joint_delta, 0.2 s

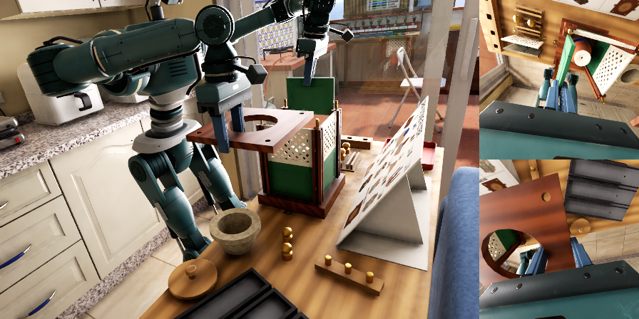R joints 100 57 -91 87 -85 98 -149, 499 -342 315, 0 0 -100, -1 -100 0, 44. L joints 107 16 -101 70 -65 97 -128, 502 74 335, -19 1 -98, -1 -100 0, 5. Torso joints 440. Base. Camera 826 -792 536, -52 74 -43, 85 52 -12

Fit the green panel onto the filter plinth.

R500501501500503499499490 L471505475520484454503495 B500500500
